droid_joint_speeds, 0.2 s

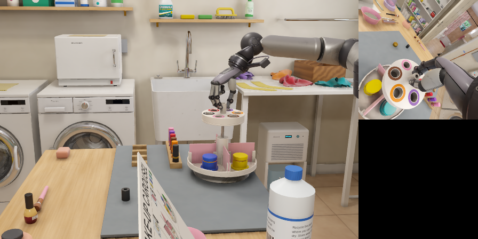R joints 82 130 102 108 -67 -60 -18, 277 -506 223, 2 9 -100, 100 -9 1, 11, tips 13 27 104, 20 51 105, 6 51 105, -9 35 47. Torso joints 832. Base. Camera 835 512 486, -37 -89 -26, -93 38 1

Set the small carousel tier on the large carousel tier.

[0.04, 0.00, -0.37, 0.03, -0.07, 0.30, -0.11, 1.00, 0.000, 0.000, 0.000, 0.000, 0.000, 0.000, 0.000, 0.000, 0.000, 0.000, 0.000, 0.000, 0.000, 0.000, 0.000, 0.00]
